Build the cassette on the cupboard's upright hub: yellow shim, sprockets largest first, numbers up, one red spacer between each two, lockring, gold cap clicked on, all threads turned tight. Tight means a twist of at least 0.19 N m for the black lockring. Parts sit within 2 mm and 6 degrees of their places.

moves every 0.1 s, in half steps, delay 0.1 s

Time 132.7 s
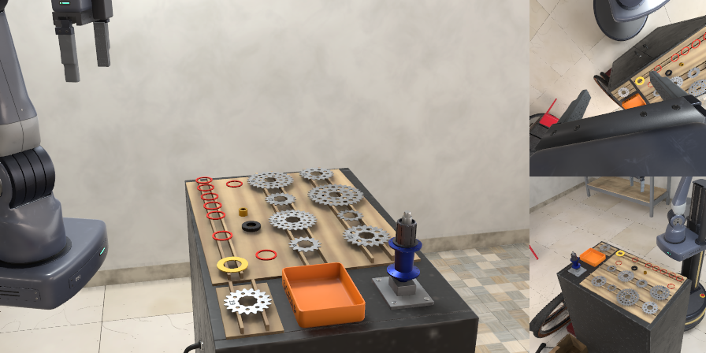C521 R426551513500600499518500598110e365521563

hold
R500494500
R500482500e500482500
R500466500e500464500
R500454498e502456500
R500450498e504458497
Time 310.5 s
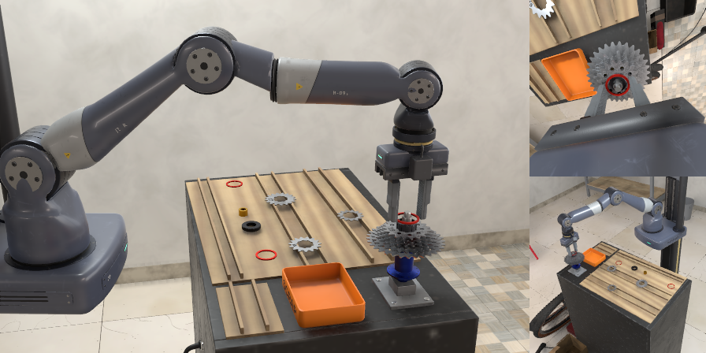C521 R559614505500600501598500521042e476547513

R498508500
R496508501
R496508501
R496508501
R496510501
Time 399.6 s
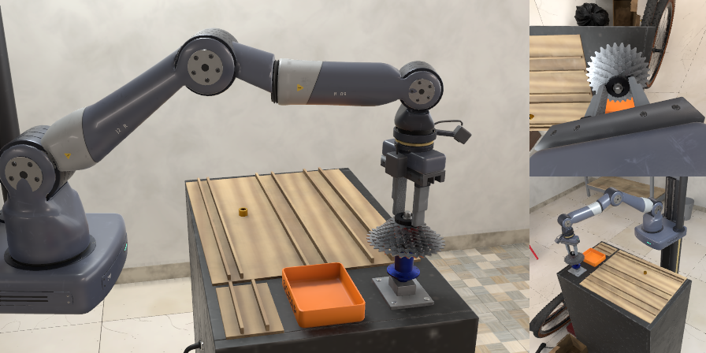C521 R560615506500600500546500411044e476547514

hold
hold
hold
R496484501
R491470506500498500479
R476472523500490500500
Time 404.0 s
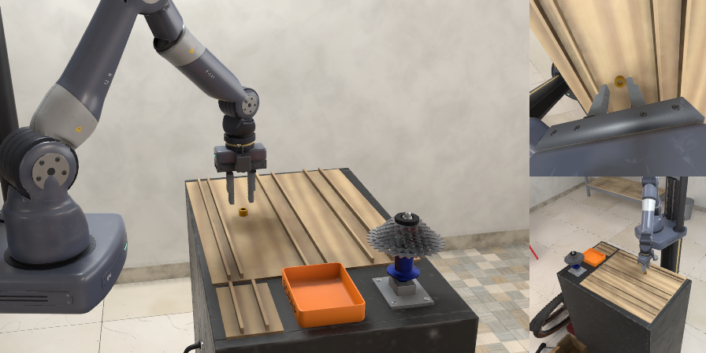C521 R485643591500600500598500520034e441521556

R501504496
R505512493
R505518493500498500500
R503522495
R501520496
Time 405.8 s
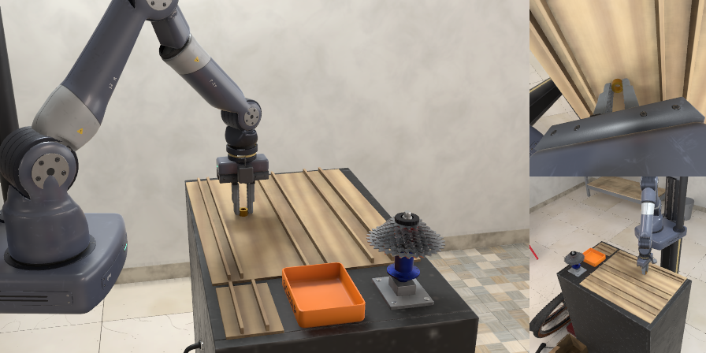C521 R486649590500600500598500521020e445524558

R503462493
R515442479
R532432462
R551442442
R564458426
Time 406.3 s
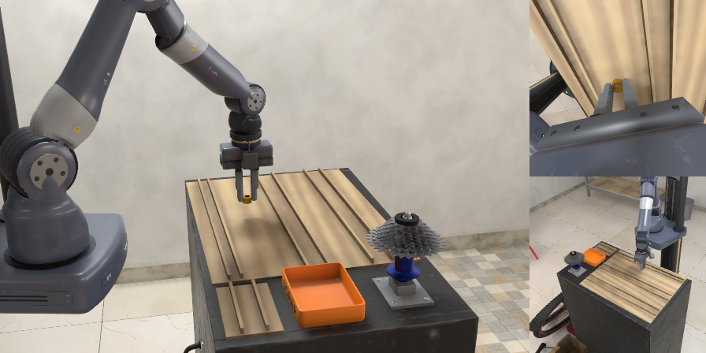C521 R489638586500600500598500521020e441519552

R571466418
R573468418500500500500
R571470418
R571470418
R571468418
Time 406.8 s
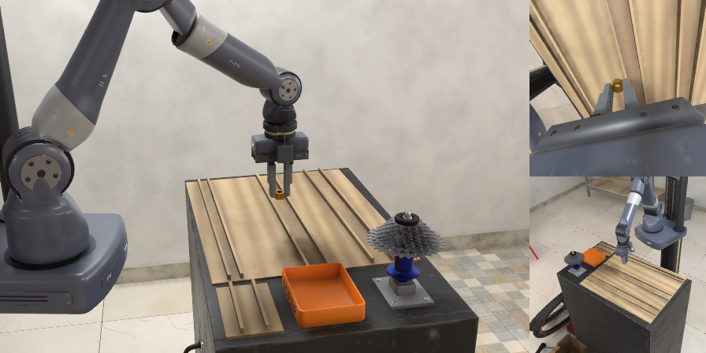C521 R510627563500600500598500521020e447519538

R570470416
R569472419
R571470418
R573468418
R571468418
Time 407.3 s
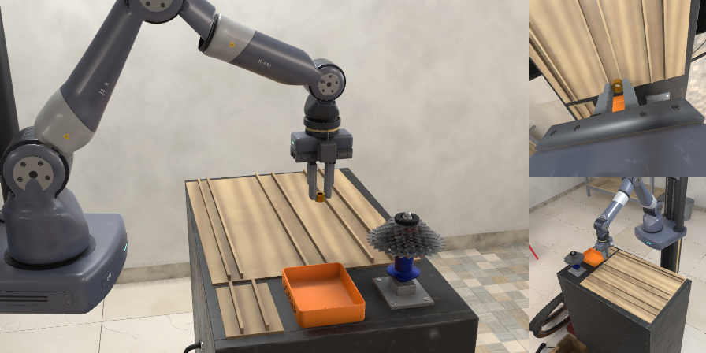C521 R529619540500600500598500521020e456524528

R569470419
R571468418
R569468419
R569468419500500500500
R561472430
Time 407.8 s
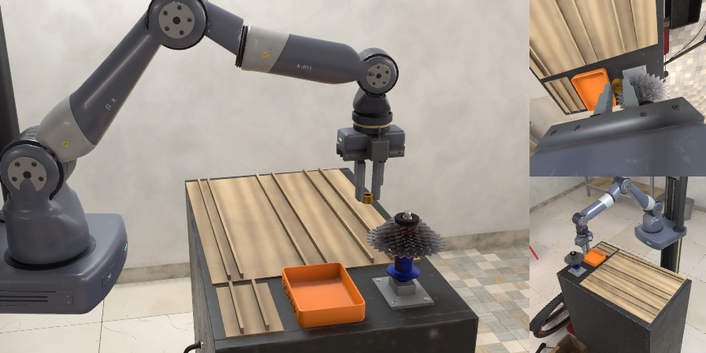C521 R547611520499600500598501521020e465532521

R549478443
R533486460
R522494474
R512502486
R505506491
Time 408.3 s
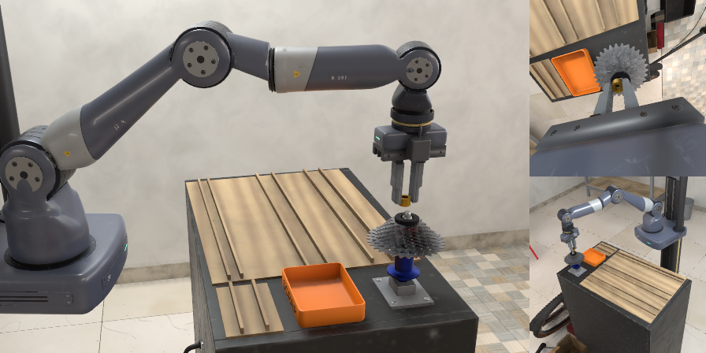C521 R559607506499600500598501521020e475545514

R501506496
R500504500
hold
hold
hold
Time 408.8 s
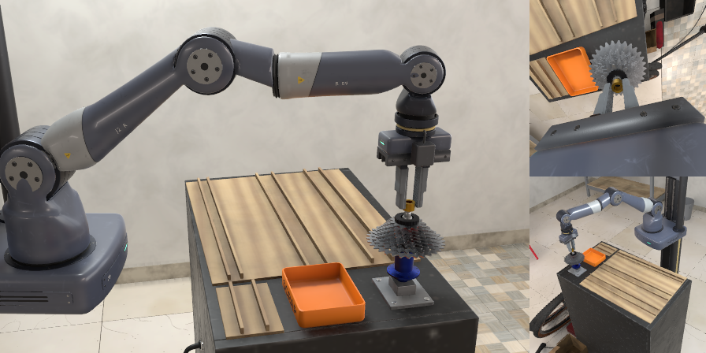C521 R560608505499600500598501521020e476547514

hold
hold
hold
R496498499
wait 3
R496502501
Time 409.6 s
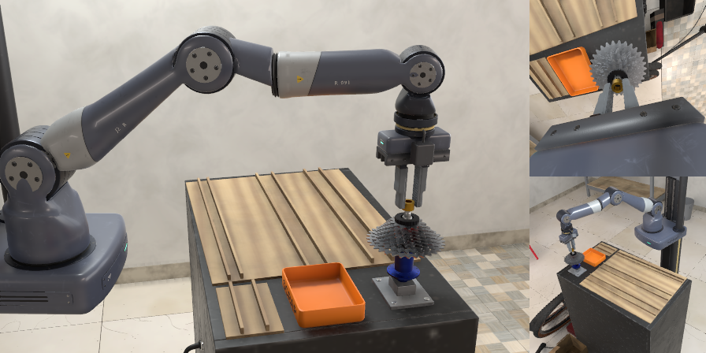C521 R559608505499600500598501521020e476547514

R496506501
R496508501
R498508498
R498510498
R496514499
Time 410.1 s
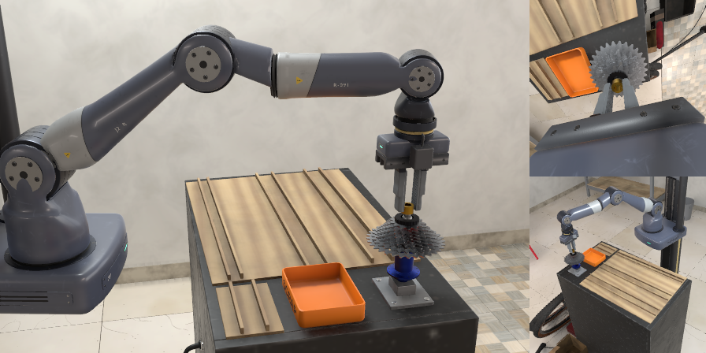C521 R559610505500600500598500521020e476546514

R496514501
R496514501
R496518501
R496524501
hold
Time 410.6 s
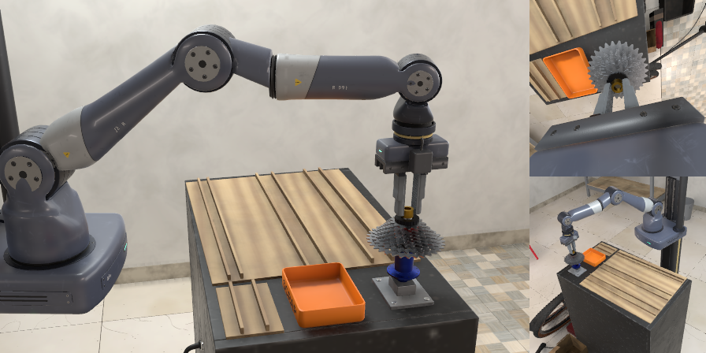C521 R559612505501600500598500521020e476546514

R496520499
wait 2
R496508499
R496502499500500502510
R496500499500500502508
hold
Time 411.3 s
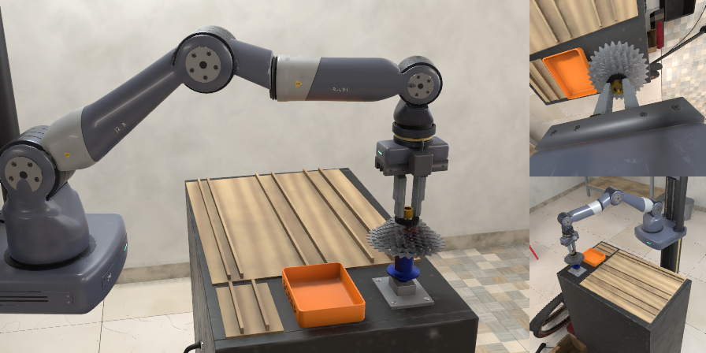C521 R559612505500600500598500521020e476547514

hold
hold
hold
R498496500
R498488500
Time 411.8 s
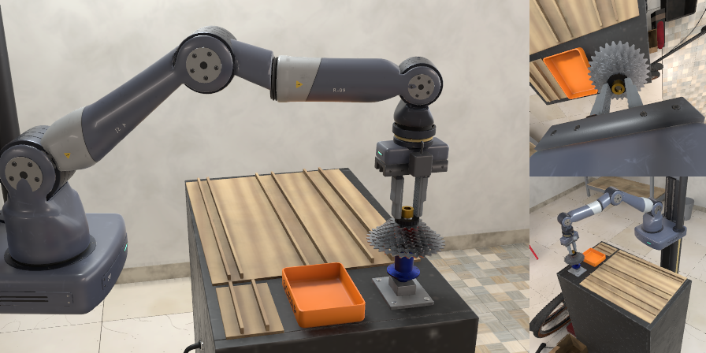C521 R559613505499600500598501521028e476547513

R498482500
R498478500
R498480500
R498486498
R498494498
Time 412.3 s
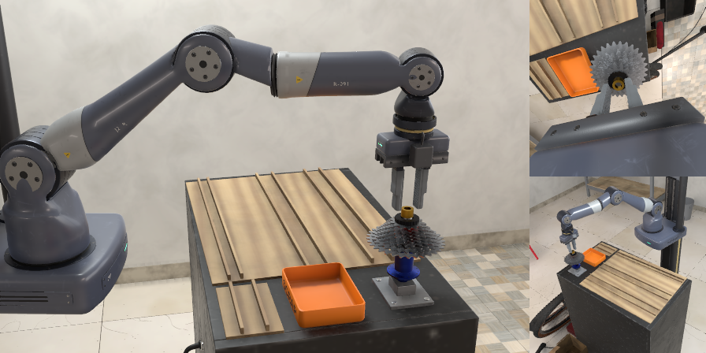C521 R559608505499600500598501521028e476546514

hold
R498500500500500500485
hold
hold
hold
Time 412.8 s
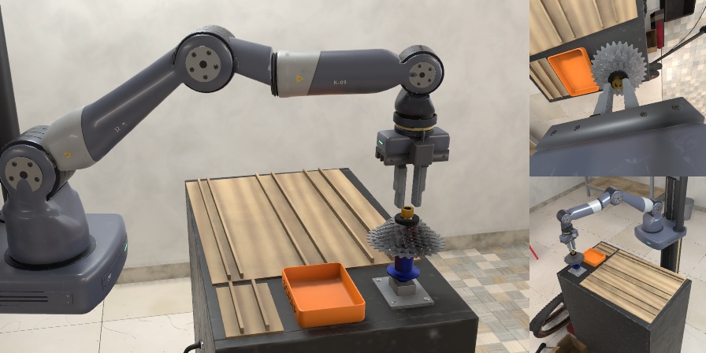C521 R559608505499600500598501521016e476546514

hold
R498504498
R498508498
R498510498
R498512500
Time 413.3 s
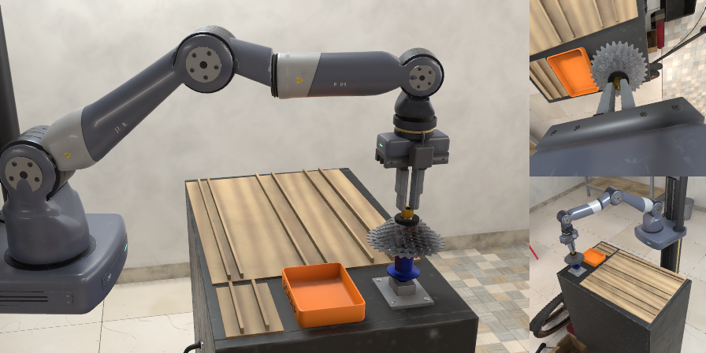C521 R559609505499600500598501521013e476546514

R498516500
R498522500
R498528498
R496530499
R496530499
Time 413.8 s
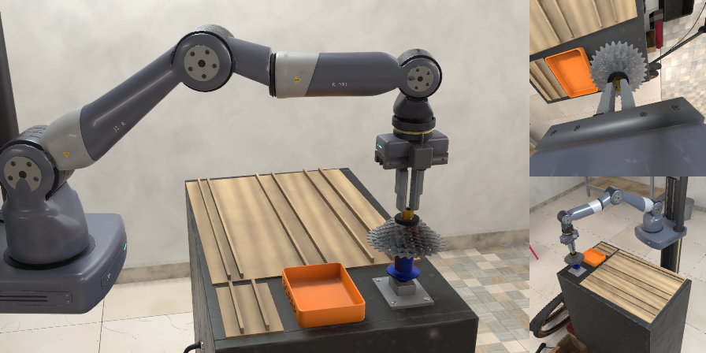C521 R559610505501600500598499521013e476546514

hold
hold
R496518501
R498504500
R498484500500500502500
R496462499500500500540
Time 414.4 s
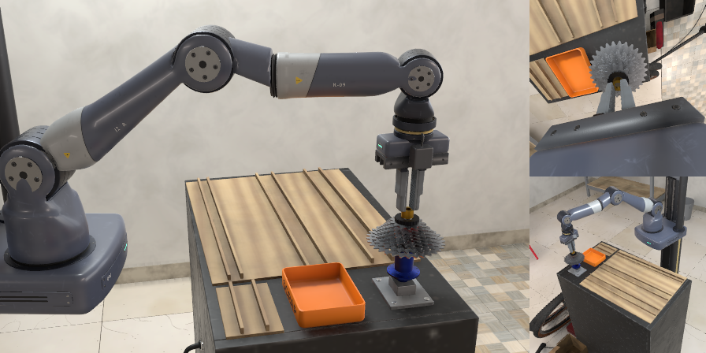C521 R559609505499600500598501521013e476547514

R491440497500500500540
R481434495500500500540
R456446490500500500538
R428464484
R411478479
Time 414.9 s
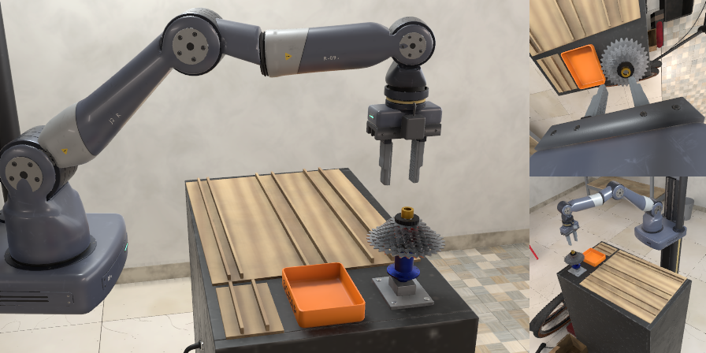C521 R550595503500600500598500521049e467534513

R405488478
R405490478
R411492479
R432494486
R457496489
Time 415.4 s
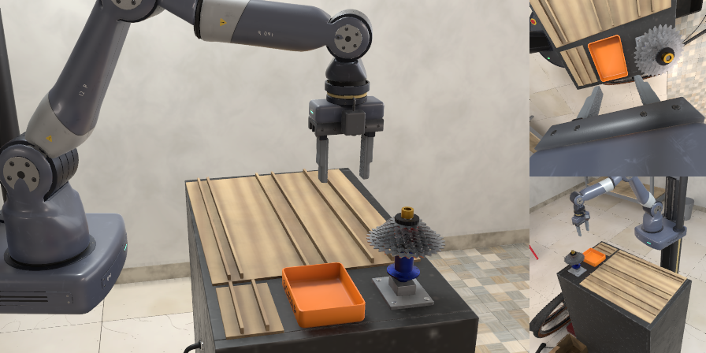C521 R527593499500600500598500521060e447517513

R479498496
hold
hold
hold
hold
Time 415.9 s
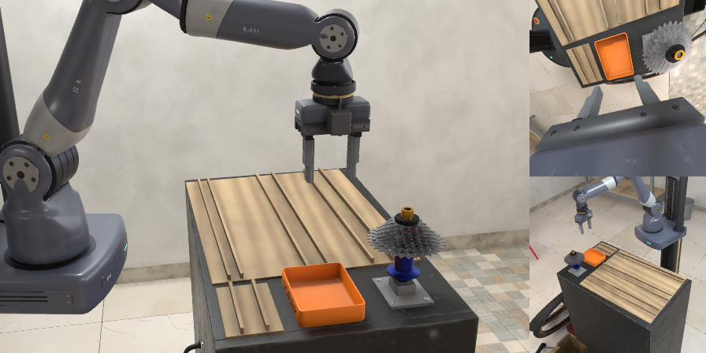C521 R525593498500600500598500521060e445515513

hold
hold
hold
hold
hold
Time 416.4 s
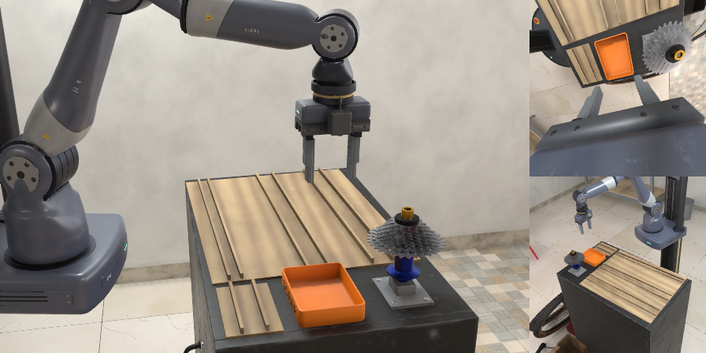C521 R525593498499600500598501521060e445515513

hold
hold
hold
hold
hold
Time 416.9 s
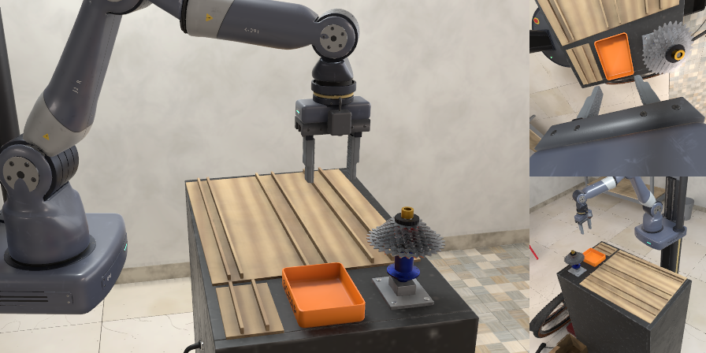C521 R525593498499600500598501521060e445515513

done
